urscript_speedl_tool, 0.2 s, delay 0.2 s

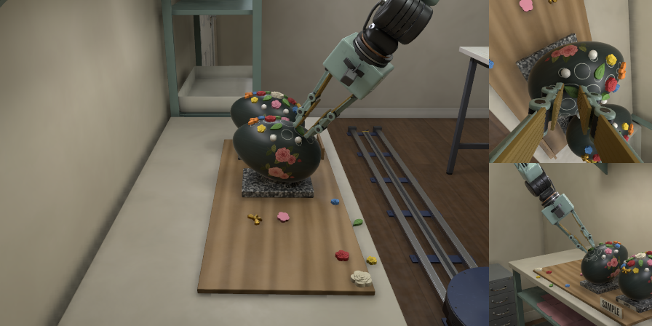R 155 380 1028, -47 81 36, -68 -59 43, 26. Base. Camera 1446, 0 43 90, 100 1 0

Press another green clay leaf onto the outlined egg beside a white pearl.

speedl(in_tool([0.000, 0.000, 0.000, 0.00, 0.00, 0.00]), a=5)
rq_move(218)
set_base([0.000, 0.000, 0.00])
